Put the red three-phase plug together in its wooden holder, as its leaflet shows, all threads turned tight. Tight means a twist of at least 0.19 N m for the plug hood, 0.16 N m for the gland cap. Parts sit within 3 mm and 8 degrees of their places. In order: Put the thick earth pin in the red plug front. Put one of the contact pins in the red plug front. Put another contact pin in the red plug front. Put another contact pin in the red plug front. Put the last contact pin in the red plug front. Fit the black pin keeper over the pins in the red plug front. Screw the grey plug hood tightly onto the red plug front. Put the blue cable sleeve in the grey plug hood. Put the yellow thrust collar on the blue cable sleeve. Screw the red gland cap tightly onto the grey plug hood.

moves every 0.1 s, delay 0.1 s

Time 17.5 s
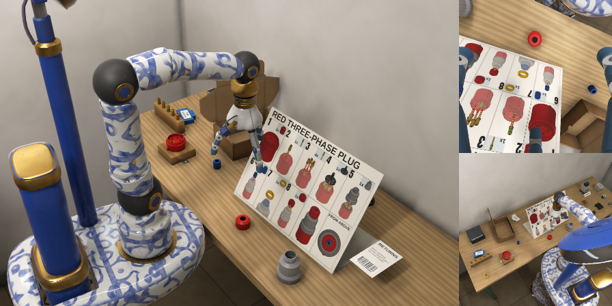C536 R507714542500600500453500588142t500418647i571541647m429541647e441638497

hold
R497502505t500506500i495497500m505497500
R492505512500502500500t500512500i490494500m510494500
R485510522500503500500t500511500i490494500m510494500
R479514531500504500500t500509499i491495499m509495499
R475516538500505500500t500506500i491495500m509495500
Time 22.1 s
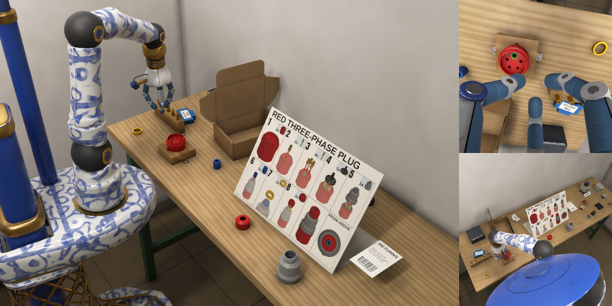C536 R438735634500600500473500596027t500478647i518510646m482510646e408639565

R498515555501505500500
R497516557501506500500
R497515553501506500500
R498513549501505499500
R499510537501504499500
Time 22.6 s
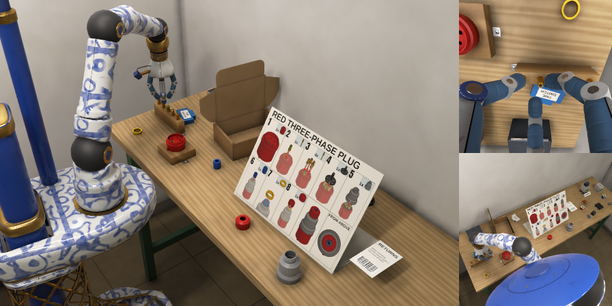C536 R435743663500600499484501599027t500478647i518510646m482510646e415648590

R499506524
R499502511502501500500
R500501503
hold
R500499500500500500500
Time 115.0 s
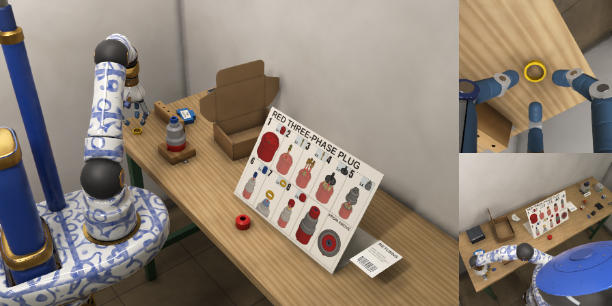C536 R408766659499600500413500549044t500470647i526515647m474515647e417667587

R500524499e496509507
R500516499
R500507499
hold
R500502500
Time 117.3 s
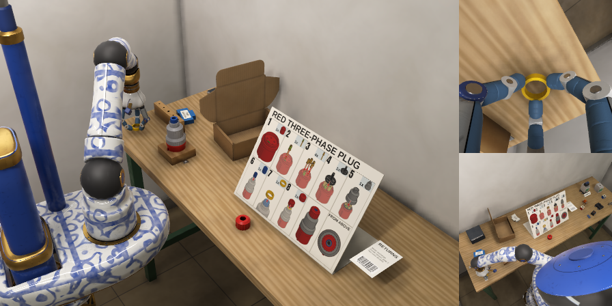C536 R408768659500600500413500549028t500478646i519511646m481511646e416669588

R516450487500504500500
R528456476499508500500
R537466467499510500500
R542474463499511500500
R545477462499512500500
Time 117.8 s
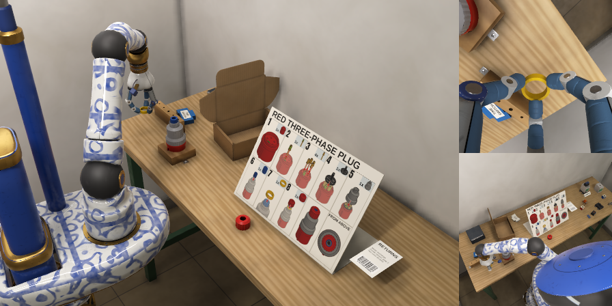C536 R422745647500600500420500560028t500478646i519512646m481511646e420655573

R545479462499512500500
R541480464499511500500
R537482468499509500500
R528487476499507500500
R518492484499505500500
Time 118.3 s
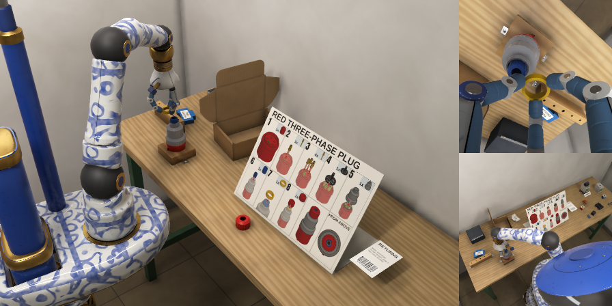C536 R445734629499600500433499574028t500478646i519511646m481511646e425645556

R509496492
R503499497
hold
hold
R501507500
R501514500
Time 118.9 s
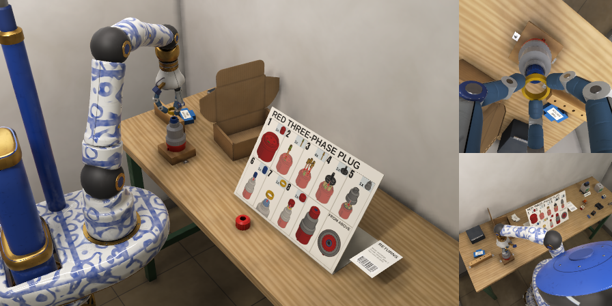C536 R448733626500600500435500576028t500478646i519512646m481511646e426644553

R501516500
R500514499
R500512499
R500510500
hold
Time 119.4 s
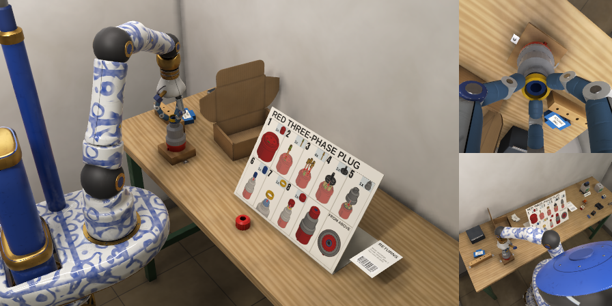C536 R448740626500600499435500576028t500478646i519512646m481511646e427645556

R500501500
hold
hold
R500501500500501500500t500505498i494496497m506496497
Rt500499500i499500500m501500500
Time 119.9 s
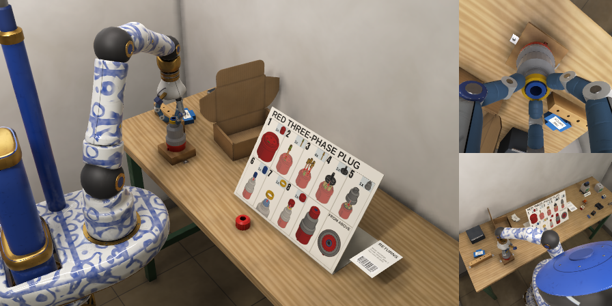C536 R448742626500600500435500576028t500478646i520512646m481511646e427645556

R500500500500501500500i501500500m499500500
Rt500498500i501501500m499501500
R500501500500501500500t500498500i502501500m498501500
R500500499t500497500i502502500m498501500
R502493496500501500500t500492500i507504500m492504500
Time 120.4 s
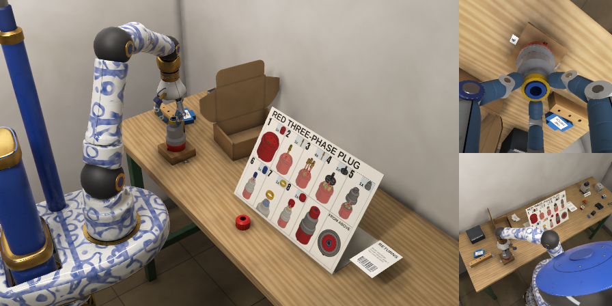C536 R448742626500600500437500578034t500475646i522513646m479512646e427645556

R505488491500502500500t500490500i508505500m491505500
R513493477500508500500
R521500464500515500500m495503500
R527503455500519500500
R529504450500521500500
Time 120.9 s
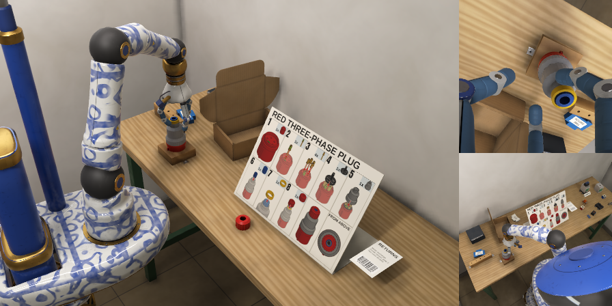C536 R456740614500600500450500587054t500465646i530518646m470517646e426642549

R530504449499521500500
R530505449499521500500i501500500
R530505449499521500500
R530504448499522499500
R529505449499522499500
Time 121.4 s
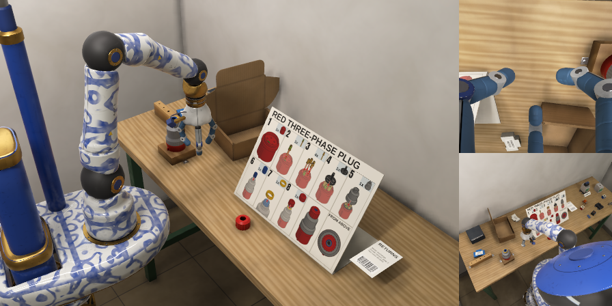C536 R473742586499600500489500599055t500465646i531518646m469518646e426639536

R529505449499521500500
R530505449499521500500
R531506449499522499500
R532508451499522499500
R532511453499521500500e518504509
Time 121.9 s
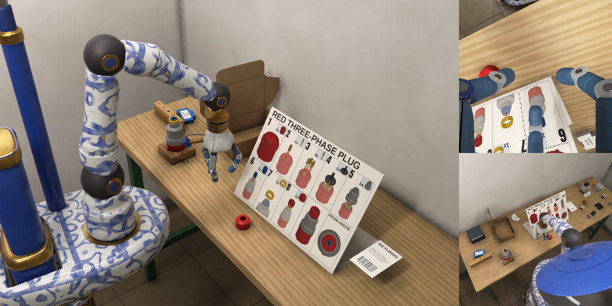C536 R490746559500600501531500595055t500465646i531518646m469518646e428639531

R530512459499519500500
R526511466499516499500
R521509475499512499500
R513507484499508499500
R507504492
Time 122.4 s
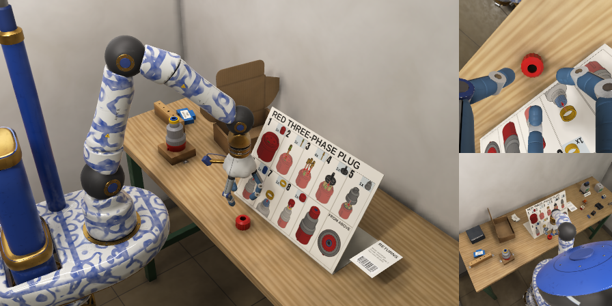C536 R505752540499600500558500582055t500465646i531518646m469518646e439642535

hold
hold
hold
hold
R500508501
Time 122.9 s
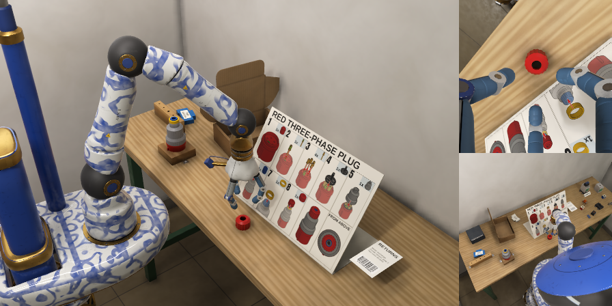C536 R506752539500600500559500580055t500465646i531518646m469518646e440642536

R500519501
R501528501
R501532501
R500532500
R499529500
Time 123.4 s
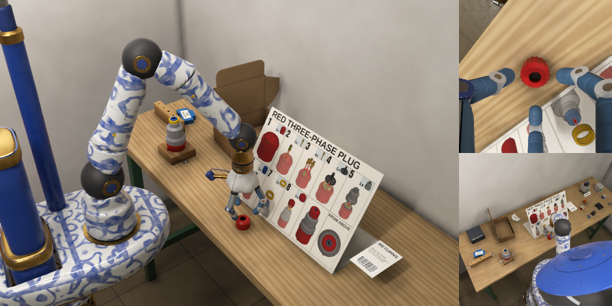C536 R506766540500600500559500581055t500465646i531518646m469518646e447645540

R500522500
R500514499
R499507499
hold
R500500500
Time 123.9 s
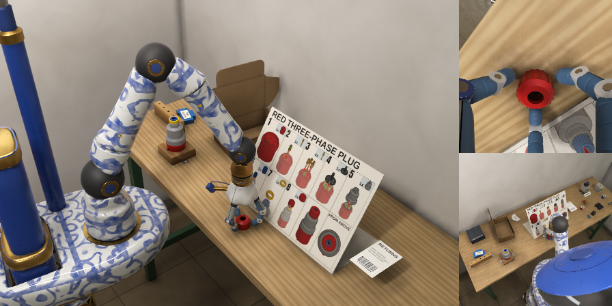C536 R506774540500600500559500581055t500465646i531518646m469518646e454649542

hold
Rt500502500i498499500m502499500
Rt500505500i496498500m504498500
hold
Rt500505500i496498500m504498500
Rt500505500i496498500m504498500
Rt500505500m504498500
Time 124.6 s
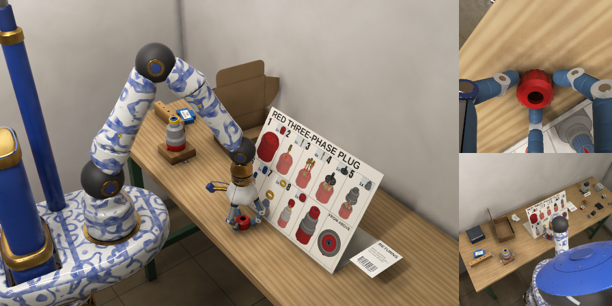C536 R506774540500600500559500581045t500471646i527515646m473516646e454649542

Rt500505500i497498500m504498500
Rt500501500i500499500m500499500
Rt500506498i492495497m508494497
Rt500512495i484491493m516490493
R500498500t500517493i479488490m521487490
R500488500i481489491m520488490
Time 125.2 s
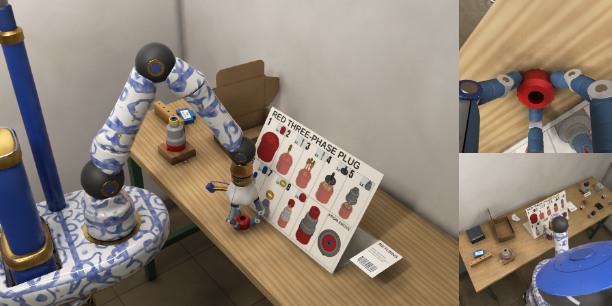C536 R506774540500600500559500581039t500474646i524514646m476514646e454649542

R500475501t500513494i484491493m516490492
R499461502500499500500t500511496i487492495m513493495
R497451506500494500500t500511495i486492494m514492494
R489455518500480501500t500513495i484491493m516491493
R481465531500466501500t500515494i482489492m518489492
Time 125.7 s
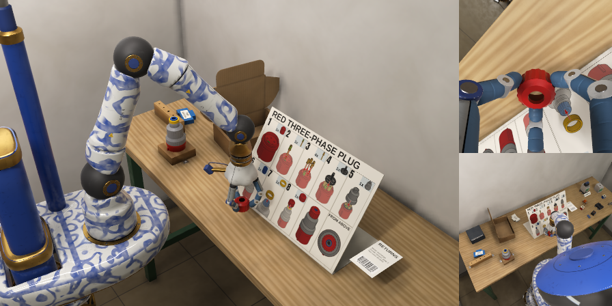C536 R505756542501600500553499585038t500474646i524514646m476514646e443643537

R476477541500456501500i481489491m519489491
R472486545500450501500
R471489546500448501500
R471490546500448500500
R471490546500449500500
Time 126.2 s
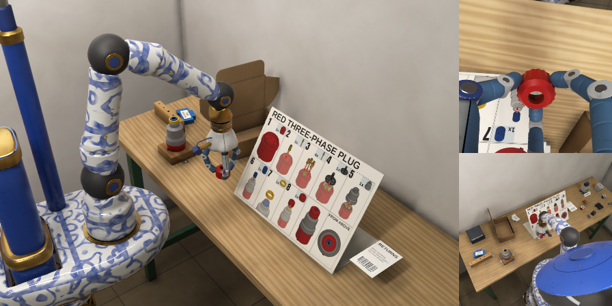C536 R489745564500600499467501594038t500474646i524514646m476514646e430639532

R472490546500449501500
R472490546501449501500
R471490546501449501500
R471489546500449501500
R472490546500449501500
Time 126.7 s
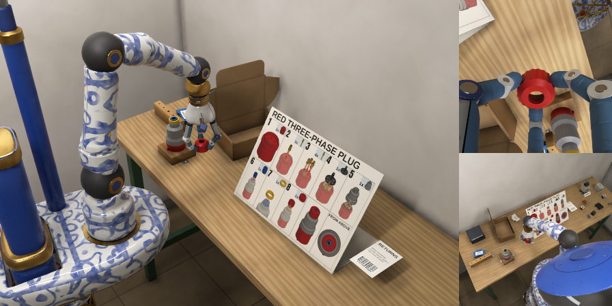C536 R473739589501600499403501524038t500474646i524514646m476514646e426639534

R472490546501449501500
R471490545501449501500e500504518
R472490544501450501500
R473491543501453500500
R478492536501460500500
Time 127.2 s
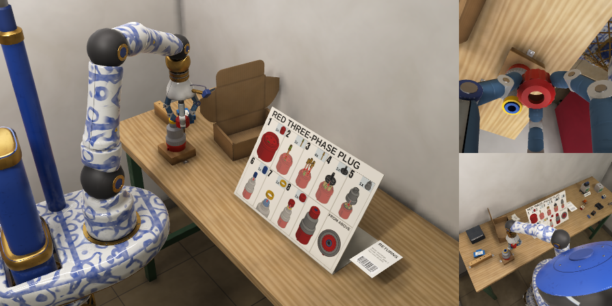C536 R456734614500600499426499433038t500474646i524514646m476514646e426641544

R482493529500467501500
R487495521500476501500e508504510
R492498514501484500500e513503503
R496499506501493500500e511502499
Rt500510496i487492494m513493494
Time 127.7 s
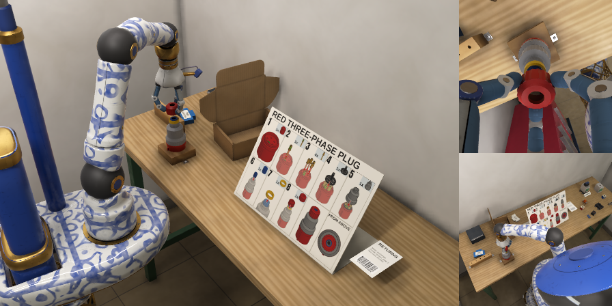C536 R448731626500600499466500406038t500474646i524514646m476514646e430644551

R500499500
R501499500501500501500
R501500500t500512495i485491493m515491493
R500500499500500500500t500514494i483490492m517490492
R500501500t500516494i481489491m519489491
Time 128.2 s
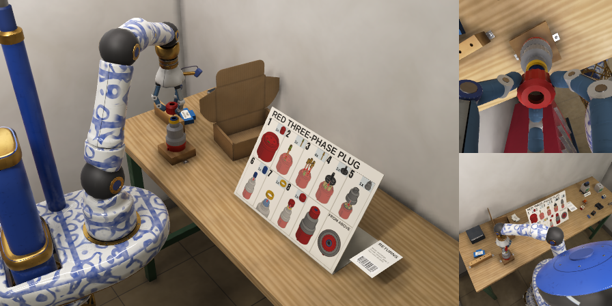C536 R448731626499600500467500406038t500474646i524514646m476514646e432644551

R500508500500497500500e508502501
R501516499500494500500e516504501
R501520499500495500500t500515494e514504502
R500520499
R499516500
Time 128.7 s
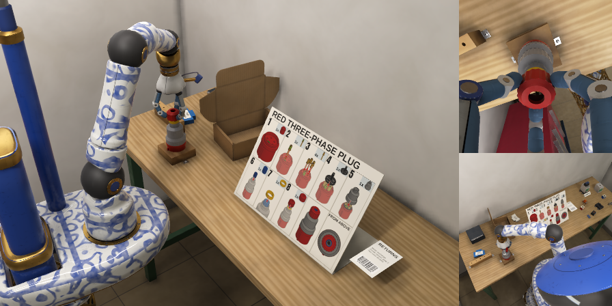C536 R448738626500600500473500404038t500474646i524514646m476514646e436645551

R500510500
R500505499
hold
hold
R500503499499514500500
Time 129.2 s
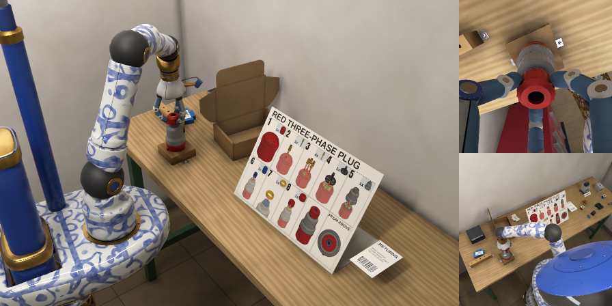C536 R448741626500600500473500404038t500474646i524514646m477514645e437646553

R500503499499530500500
R500503498500543500500
R500503498500553500500
R500503498499556501500
R500503498499556501500
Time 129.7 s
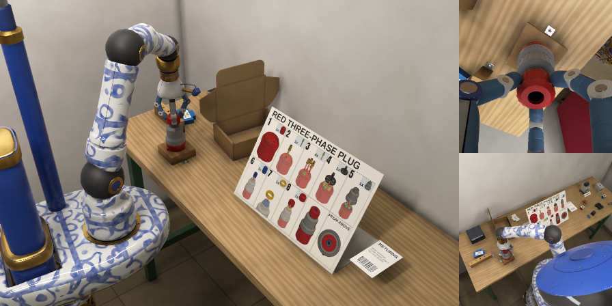C536 R448741626500600500416500446038t500474646i524513646m477514645e435645553

R500503498499557500500
R500503498499557500500
R500503498500556500500
R499503498500556500500
R499503498500557501500
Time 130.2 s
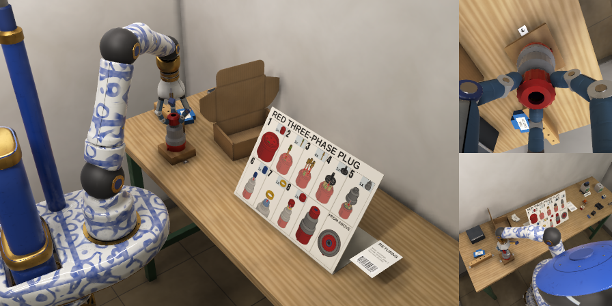C536 R448741626500600501412500547038t500474646i524514646m477514645e431645554

R499503499499557501500
R499503499499557500500
R499503499500557500500
R499503499500557500500
R499503499500557501500
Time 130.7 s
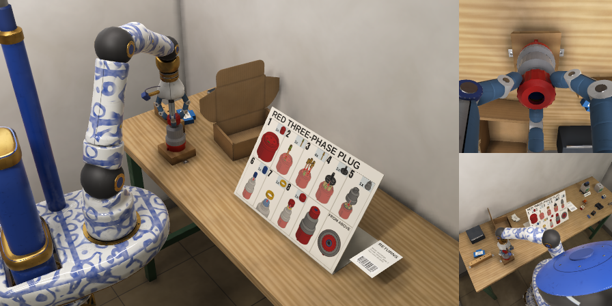C536 R448742626500600500499500600038t500474646i524514646m477515645e428645555

R499503499500557501500m517488492
R499502499500556500500
R499502500500556500500
R500503500500557501500
R500503500500557501500e491502505
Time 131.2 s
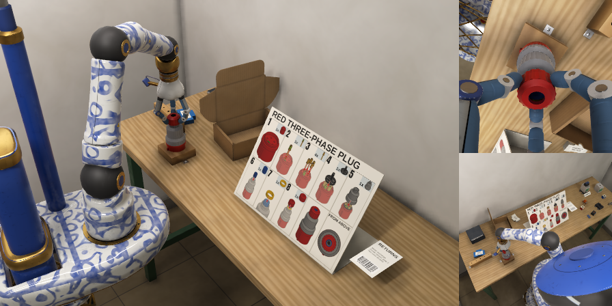C536 R448742626500600500587500549038t500474646i524514646m477515645e425645556

R500502500500557500500
R500502500500557500500
R500503500500557500500
R500502499500557500500
R501502499500556500500
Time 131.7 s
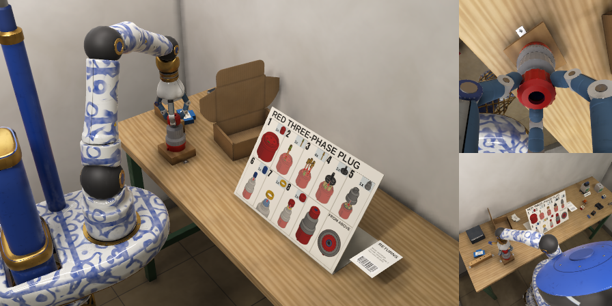C536 R448742626500600500584500446038t500474646i524514646m477514645e420645558

R501502499500556500500
R501502499500557500500
R501502499500557500500
R501502499500554500500
R501502499500542500500
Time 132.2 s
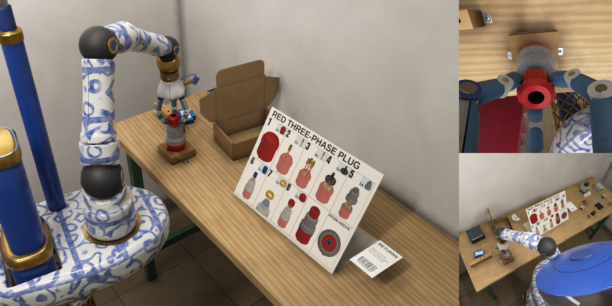C536 R448742626500600500495500400038t500474646i524513646m477514645e417646559

R501503498499531500500e482505510
R501502499500518500500e478506511
hold
hold
R500502499499501500500
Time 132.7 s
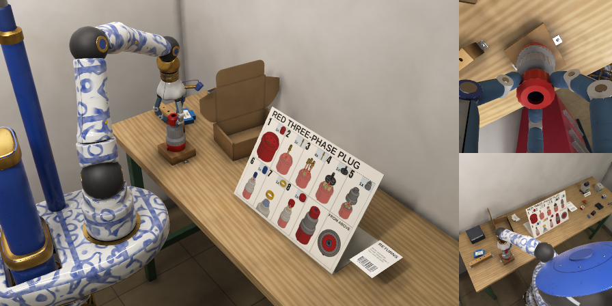C536 R448742626499600501457500410038t500474646i523513645m476513645e410648562

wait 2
Rt500514494i484491493m515491494
Rt500506498i493496498m506496498
R501502499500501500500t500499500i501500500m500500501
R501502499500499500500t500499500i501501500m499501500
R500502499500486500500t500499500i501501500m499501500
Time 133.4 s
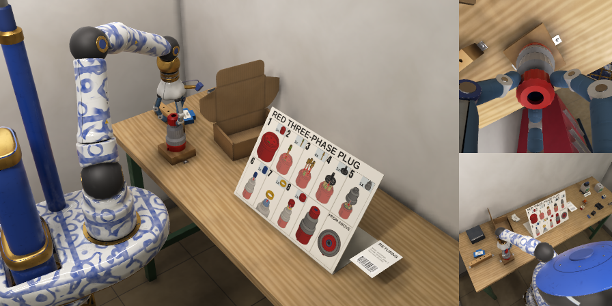C536 R448742626500600500456500410041t500472646i525514646m475514646e410648563

R500501499499470500500t500498500i502501500m499501500
R500500500499456500500t500495500i504502500m497502500
R499499500500448500500t500493500i504503500m495504500
R499499500500445500500i504502501
R499500500500444500500t500498500i503502501m498502501
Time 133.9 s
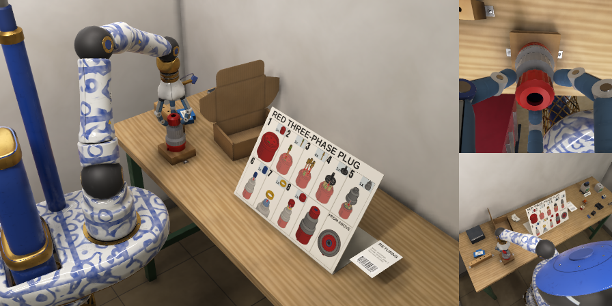C536 R448743626500600500528500404051t500466646i528516646m471517646e413647561

R499500500500445501500e506498497
R500500499500445501500
R499500500500444500500
R500500500500445500500
R500499499500445500500
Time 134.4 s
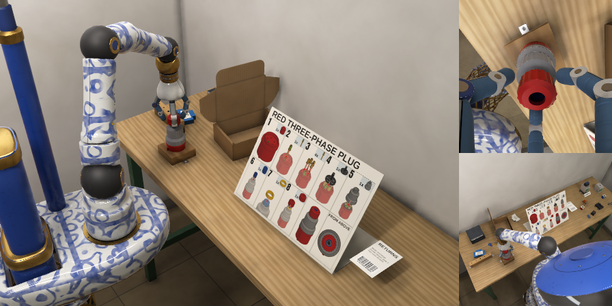C536 R448743626500600500598500478055t500465646i530518647m470518647e418646559

R500499499500444500500
R500500499499444500500
R500500499499444500500
R500500500500444501500
R500500499500444500500
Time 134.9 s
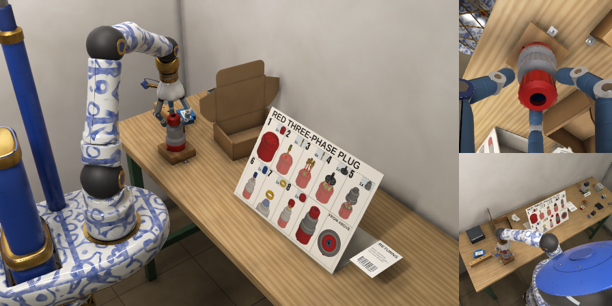C536 R448742626500600500566500575055t500465646i530518647m470518647e422645557

R500500500500445500500e503500499
R500500500499444500500
R501500500499444500500
R501500500500444500500
R501499500500445500500
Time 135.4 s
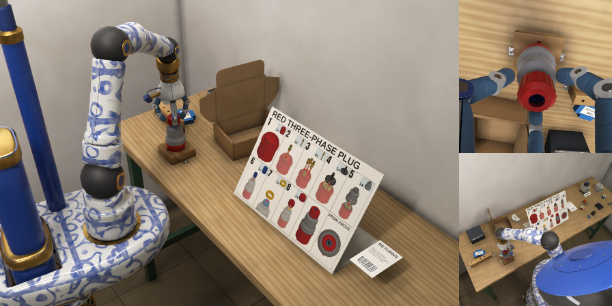C536 R448743626500600500466500594055t500465646i531518647m470518647e425645556

R500499500500445500500
R500500500500444500500
R501500500500444500500
R501500500500445500500
R500500500500444500500e504501500
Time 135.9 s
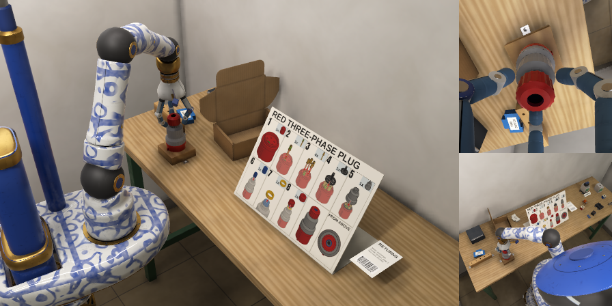C536 R448742626500600500401500515055t500465646i531518647m470518647e429645555

R500500500500444500500
R500499501500445500500
R500499501500445500500
R499500500500447500500
R499500500500457500500
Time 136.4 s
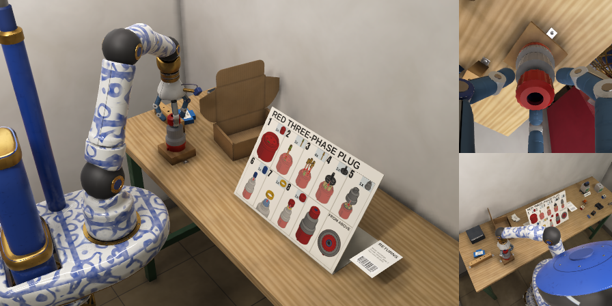C536 R448742626500600500438500421055t500465646i531518647m470518647e432645554

R500500500500469500500e511502498
R500500500500483500500
hold
hold
hold
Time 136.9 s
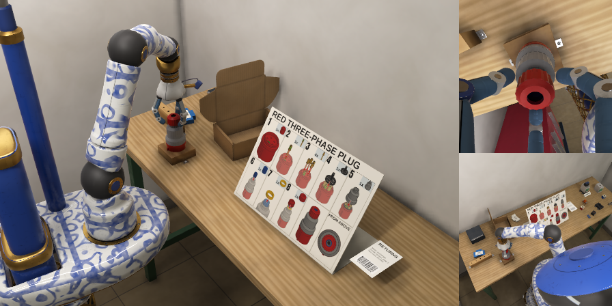C536 R448742626500600500473500404055t500465646i531518647m470518647e436646553

Rt500502500i497499500m503498500
Rt500505500i496497500m504497500
Ri496497500m504497500
Rt500505500i496497500m505497500
Rt500505500i495498500m505497500
Ri495498500m505497500
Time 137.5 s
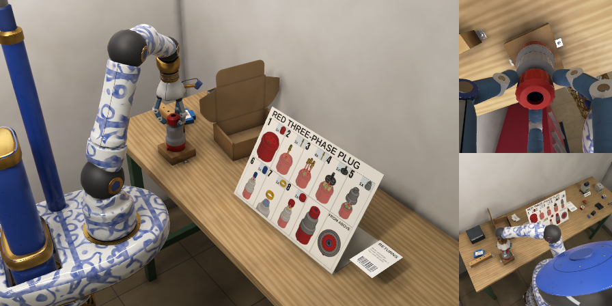C536 R448742626500600500473500404045t500470646i526515647m474515647e436646553

Rt500501500i499500500m501499500
Rt500506498i492495497m508495497
Rt500512495i484491492m516491492
Rt500517493i479488489m522488489
R500500500500502500500m521488489
R500499500500515500500
R501499500500529500500i480489491
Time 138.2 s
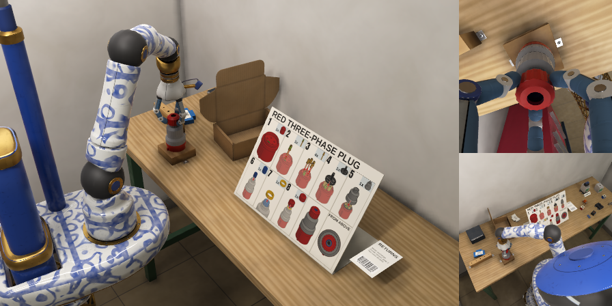C536 R448743626500600500469500405038t500473646i524513646m477513646e436646554

R501499499500542500500
R501499499500551500500
R500500499500555500500
R500500499500556500500
R500500499500556500500
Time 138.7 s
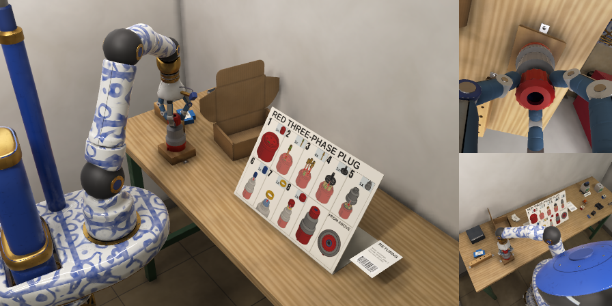C536 R448743626500600500406500465038t500473646i524513646m477513646e433646554

R500500499499556500500
R500500499499556500500
R500500499500556500500
R500500498500556500500
R499500498500555500500
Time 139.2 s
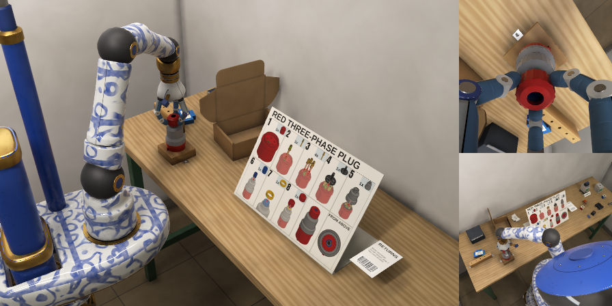C536 R448743626500600500425500566038t500473646i524513646m477513646e429645555

R499500499500555500500
R499500500500556500500
R499501500499556500500
R499501500500556500500
R500500500500556500500
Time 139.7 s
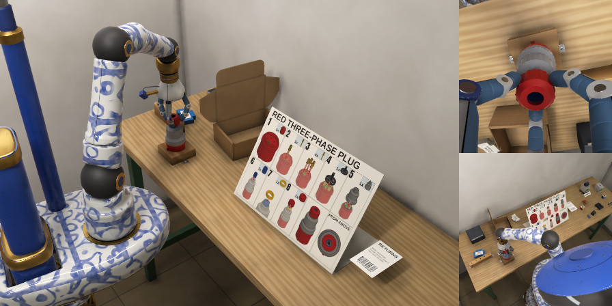C536 R448743626500600500521500598038t500473646i524513646m478513646e426645556

R500500499500556500500
R500501500500556500500i479490490m519488490
R499500500500556500500
R499500500500556500500
R500500500500556500500
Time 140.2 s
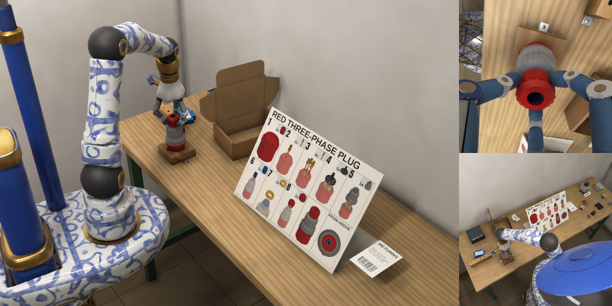C536 R448743626500600500596500528038t500473646i524513646m477513646e423645557

R500500500500555500500
R500500501500556500500e490501504
R500500500500556500500
R500500500500556499500
R501500500500556499500
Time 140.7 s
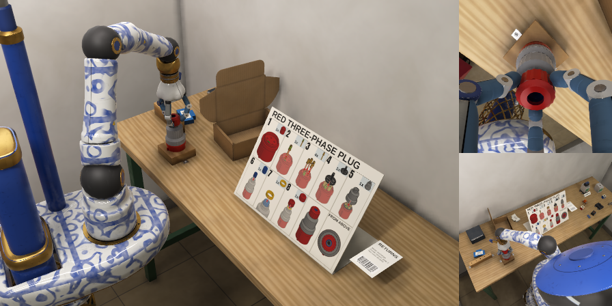C536 R448743626499600499571500429038t500473646i524513646m477513646e419646559

R501500500501555500500
R501500500501555500500
R501500500500554500500
R501500500500544500500
R501500499500530499500e485504507
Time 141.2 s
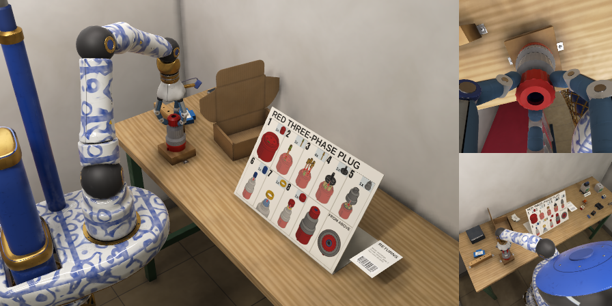C536 R448743626499600500476500403038t500473646i524513646m477513646e415647561

R501500499500516499500
R500500500500505500500
hold
hold
Rt500512496i485492494m516491494
R501500499500501500500t500504499i495497498m505497498e496502502
